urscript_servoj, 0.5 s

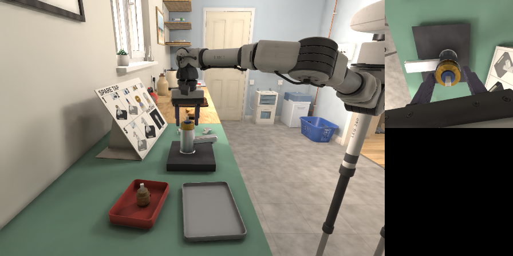R joints -39 110 97 76 69 88 -140, 840 6 148, 1 0 -100, 97 25 1, 58. Torso joints 671. Camera 766 718 383, 7 -94 -34, -100 -8 1
servoj([-0.6847, 1.9223, 1.6985, 1.3302, 1.2029, 1.5285, -2.4375])
rq_move(120)
set_torso([0.671])

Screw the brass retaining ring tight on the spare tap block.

servoj([-0.6837, 1.9237, 1.7006, 1.3320, 1.2061, 1.5275, -2.4391])
rq_move(167)
